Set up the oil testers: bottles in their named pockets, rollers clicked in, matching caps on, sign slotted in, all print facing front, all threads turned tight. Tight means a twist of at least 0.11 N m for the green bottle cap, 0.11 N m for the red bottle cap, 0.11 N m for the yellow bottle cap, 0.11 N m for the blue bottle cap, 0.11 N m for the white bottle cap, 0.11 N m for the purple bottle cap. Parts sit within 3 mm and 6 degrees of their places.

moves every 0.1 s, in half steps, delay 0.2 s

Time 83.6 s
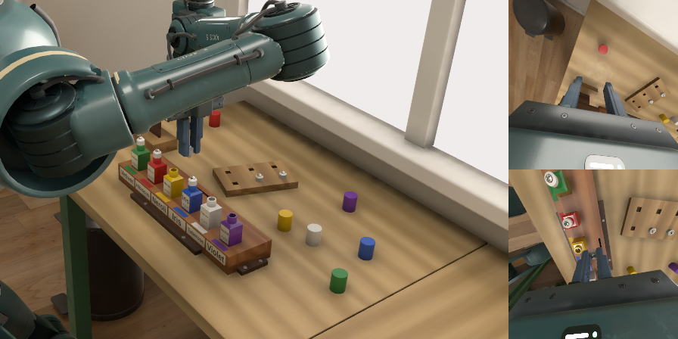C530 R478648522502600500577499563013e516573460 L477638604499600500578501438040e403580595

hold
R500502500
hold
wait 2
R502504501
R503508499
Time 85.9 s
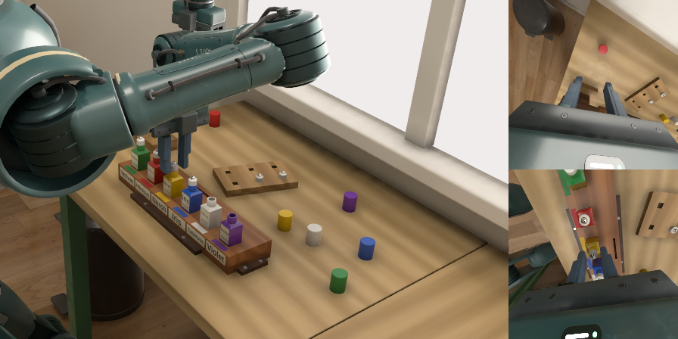C530 R474653518501600500578499563026e516575460 L477639604499600501578501438040e403580595

hold
R500500500500500500474
R500500500
hold
hold
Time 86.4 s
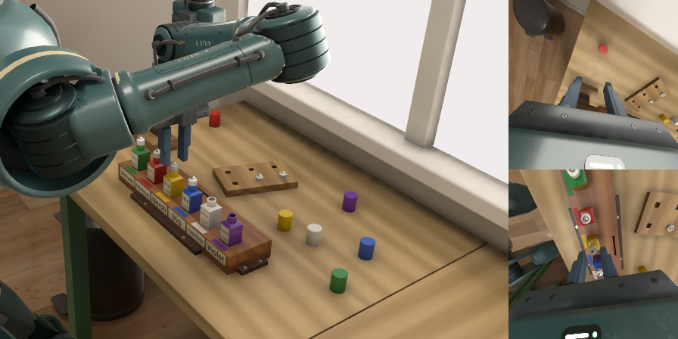C530 R474650518500600499578500563021e516573460 L477639604499600501578501438040e403580595

hold
hold
R500502500
R500510500
R500520500
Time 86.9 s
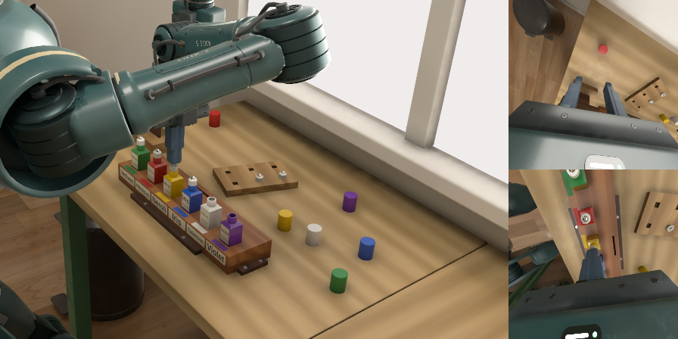C530 R474650518500600499578500563000e516573460 L477639604499600501578501438040e403580595

R501530498
R502538496
R502538496
R502536496
R502520496
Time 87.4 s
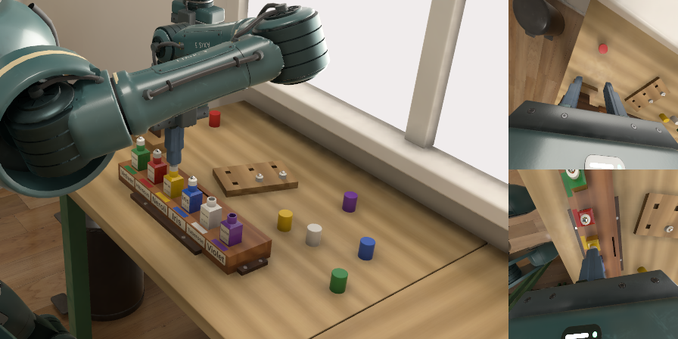C530 R474651518501600501578499563000e516574460 L477638604500600501578501438040e403580595

R502502496497500501531
R501488498
R500480500
R500480500
R500488500e496486498
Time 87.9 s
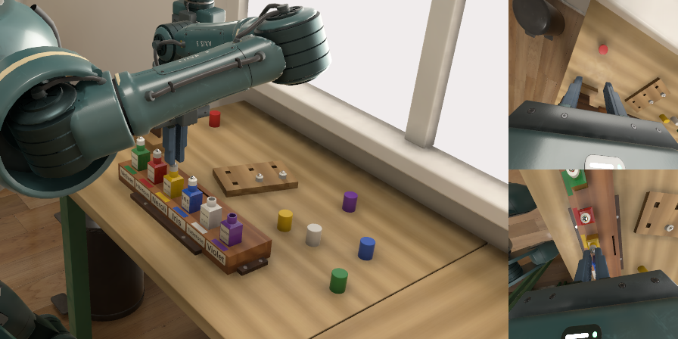C530 R474650518500600499578500563013e516574459 L477639604499600500578501438040e403580595

hold
hold
hold
R517498512
R535496524
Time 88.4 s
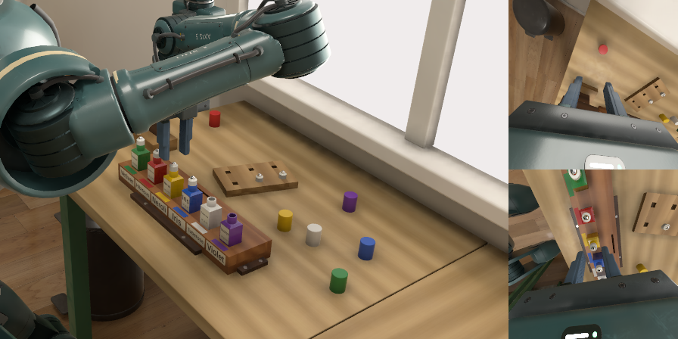C530 R474647518500600499578500563031e516571459 L477638604499600501578501438040e403580595

R559500539
R573508547
R582526551
R582540551501500498500
R580550551
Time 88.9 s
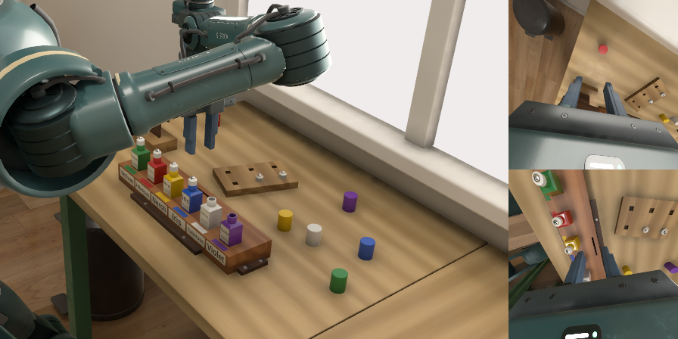C530 R487648526500600499578500563031e517574459 L477638604499600501578501438040e403580595

R578550552
R576550551
R572548549e488536538
R556542537
R537534525
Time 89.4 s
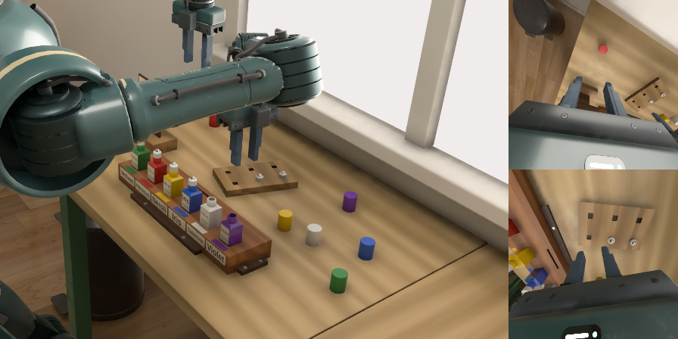C530 R507660540500600499578500563031e516585466 L477638604499600501578501438040e403580595

R517520512
hold
hold
hold
hold
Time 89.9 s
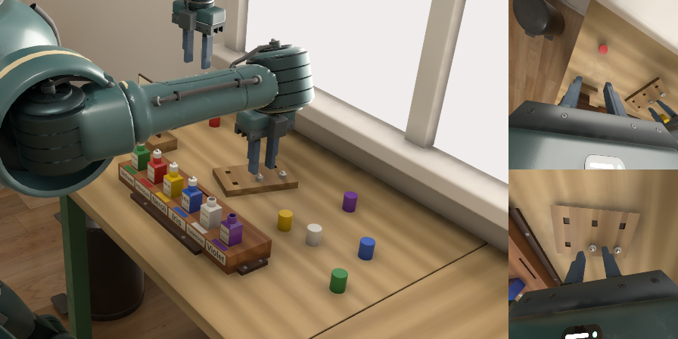C530 R514666544501600500578500563031e514590472 L477638604499600501578501438040e403580595

R498512499
R497524501501500498500
R497532501
R497528501
R500518500
R500508500
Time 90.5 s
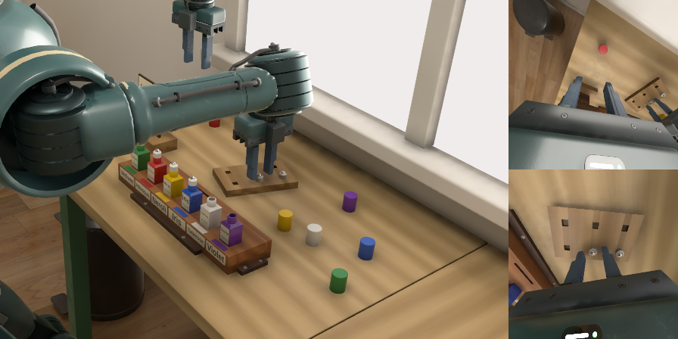C530 R513670544501600500578499563031e514592472 L477639604499600501578501438040e403580595

hold
R500500500500500500469
hold
hold
hold
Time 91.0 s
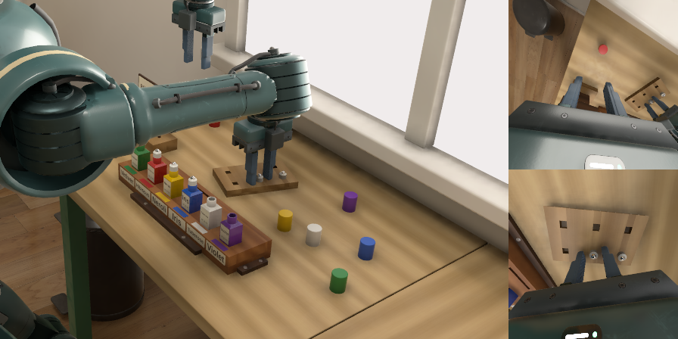C530 R513672544501600500578499563028e514594472 L477638604499600501578501438040e403580595

hold
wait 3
R500482500
R499462497502500501500
R491442481
R481436459
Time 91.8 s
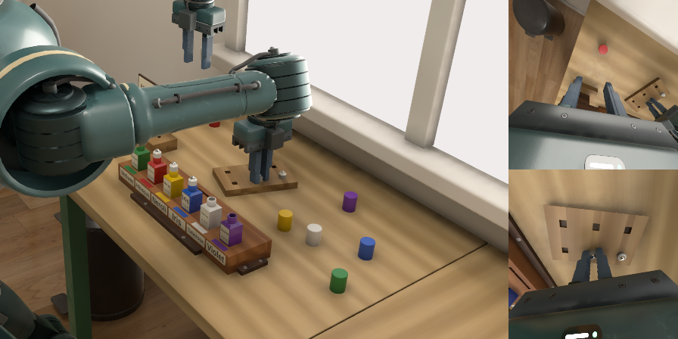C530 R513671544501600500578499563013e514593472 L477639604499600501578501438040e403580595

R471444433
R463458416
R457466405
R455468404e515462417
R456468402
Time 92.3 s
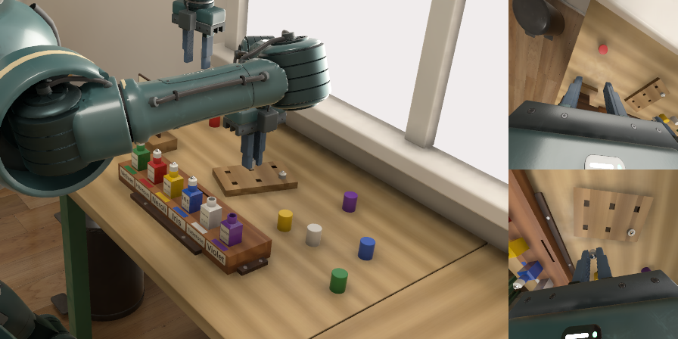C530 R508657532502600501578498563013e519583459 L477639604499600500578501438040e403580595

R457468403
R457476403
R460484408
R469502427
R481514453499502502500
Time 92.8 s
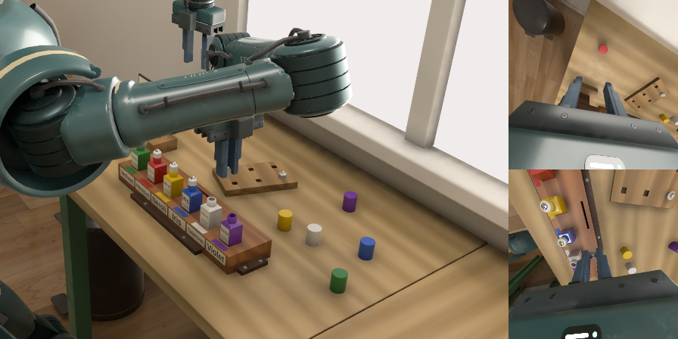C530 R497649507502600501578498563013e521575437 L477639604499600500578501438040e403580595

R493514477e498498484
R497506492e497494497
Re499498502
hold
hold
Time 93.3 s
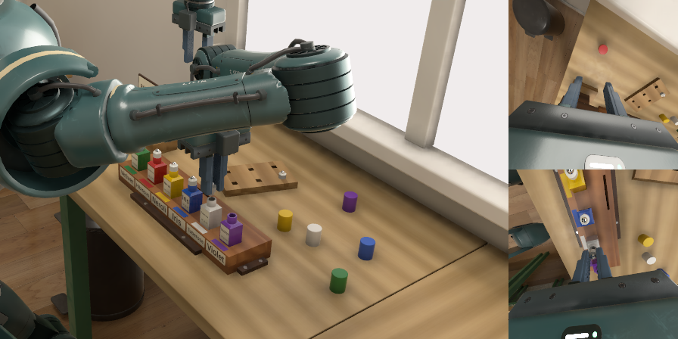C530 R492651496501600501578499562013e521575428 L477639604499600501578501438040e403580595

hold
hold
R502506501498500499500
R504514500
R504520500498500499500
R502518501
